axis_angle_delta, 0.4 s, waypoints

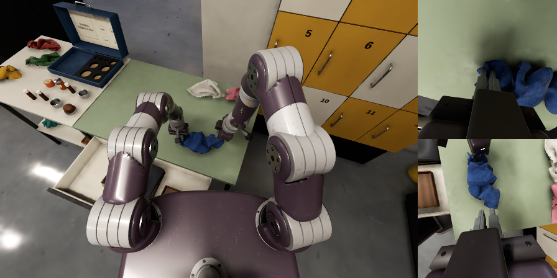R 451 -49 305, 27 27 -93, 94 -27 19, 11. L 525 149 141, 1 -1 -100, -11 -99 1, 8. Base. Head 0 60. Camera 9 0 1029, 50 0 -87, 0 -100 0

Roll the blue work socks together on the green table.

right position: 0.1 0.0 0.0; rotation: 0.26 0.92 0.29 0.1
left position: 0.0 0.4 0.7; rotation: 0.49 0.47 -0.74 0.6; gripper: 0.3
base: 0.0 0.0 0.0
